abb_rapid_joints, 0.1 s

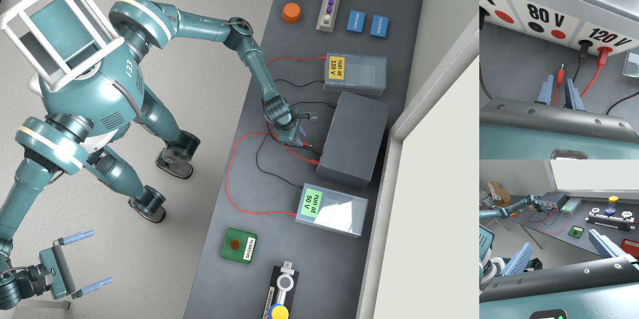R joints -20 62 66 114 -52 90 -31, 321 -383 1210, 51 76 -41, 82 -58 -6, 110. L joints 46 38 -50 92 -144 83 53, 571 249 879, 42 10 -90, 24 -97 1, 24. Torso joints 426. Base. Camera 703 -317 2374, -17 26 -95, 87 50 -2
T_ROB_R: MoveAbsJ [-19.8,61.9,65.8,114.1,-51.9,89.7,-31.2], vmax, fine, tool0;
T_ROB_R: g_MoveTo 110.0;
T_ROB_L: MoveAbsJ [46.0,37.5,-50.5,91.8,-144.0,82.7,53.3], vmax, fine, tool0;
T_ROB_L: g_MoveTo 23.9;
Set_torso [425.7];
Set_base [0.0,0.0,0.0];

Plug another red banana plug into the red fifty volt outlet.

T_ROB_L: MoveAbsJ [45.7,36.5,-51.0,89.0,-144.7,80.5,52.6], vmax, fine, tool0;
Set_base [-0.1,0.0,0.0];
